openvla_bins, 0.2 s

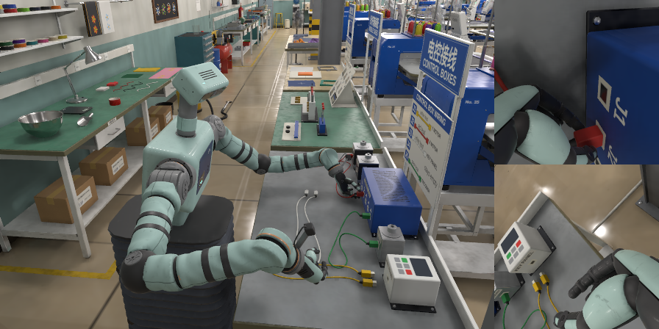R 176 226 902, 41 -16 90, 47 88 -6, 11, tips 12 23 105, 13 56 105, 5 37 62. L 454 116 1531, 57 36 -74, 1 -90 -43, 9, tips 12 -25 104, 13 -57 105, 6 -37 53. Base. Camera 815, -3 -91 -42

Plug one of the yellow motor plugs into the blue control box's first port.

128 128 128 128 128 128 38 128 128 128 128 128 128 128 128 128 127 126 132 128 128 128 45 129 132 129 128 126 128 128 128 132 128 128 128
